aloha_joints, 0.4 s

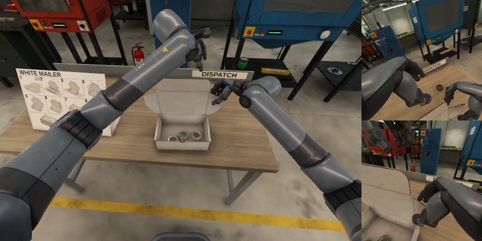R joints 24 42 -24 105 49 -51 48, 651 -145 1001, 8 59 -80, 100 -2 8, 39, tips 17 16 124, 25 68 125, 6 75 124, -15 79 121. L joints 61 21 -39 87 37 -70 56, 689 -78 1143, 7 -39 -92, -98 16 -14, 45, tips 17 -16 124, 26 -77 125, 6 -78 125, -15 -78 121. Torso joints 713. Base. Head 0 50. Camera 127 0 1464, 64 0 -77, 0 -100 0
[1.064, 0.359, -0.686, 1.518, 0.644, -1.222, 0.974, 0.47, 0.017, -0.016, 0.124, 0.026, -0.077, 0.125, 0.006, -0.078, 0.125, -0.015, -0.078, 0.121, 0.417, 0.734, -0.418, 1.825, 0.851, -0.897, 0.843, 0.41, 0.017, 0.016, 0.124, 0.025, 0.068, 0.125, 0.006, 0.075, 0.124, -0.015, 0.079, 0.121, 0.713, 0.000, 0.000, 0.000, 0.002, 0.872]

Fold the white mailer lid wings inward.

[1.035, 0.346, -0.707, 1.492, 0.612, -1.172, 0.973, 0.47, 0.016, -0.016, 0.124, 0.026, -0.077, 0.125, 0.006, -0.078, 0.125, -0.016, -0.077, 0.121, 0.417, 0.735, -0.418, 1.824, 0.853, -0.897, 0.842, 0.26, 0.017, 0.023, 0.124, 0.025, 0.060, 0.125, 0.006, 0.067, 0.124, -0.015, 0.071, 0.121, 0.713, 0.000, 0.000, 0.000, 0.002, 0.872]
